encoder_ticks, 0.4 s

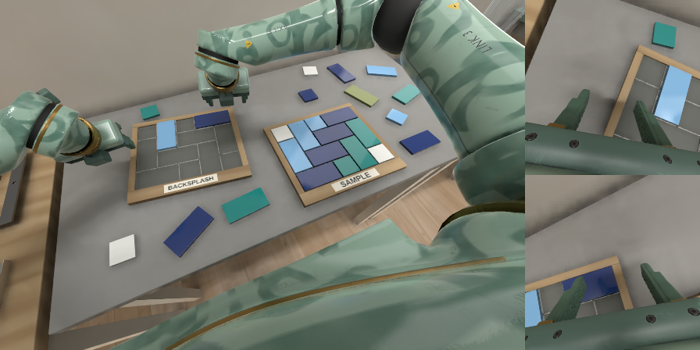R joints 104 24 -106 92 -143 85 65, 614 -116 76, 50 -10 -86, -22 -97 -2, 81. L joints 84 43 -85 110 -160 95 45, 564 189 62, 51 3 -86, 6 -100 0, 66. Torso joints 293. Base. Head -23 59. Camera 147 -26 452, 47 -20 -86, -39 -92 0
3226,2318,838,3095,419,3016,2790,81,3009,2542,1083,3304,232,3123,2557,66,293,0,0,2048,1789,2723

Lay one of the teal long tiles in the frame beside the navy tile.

3259,2502,806,3212,399,3062,2840,66,3081,2338,1005,2979,344,2981,2547,66,293,0,0,2048,1789,2723
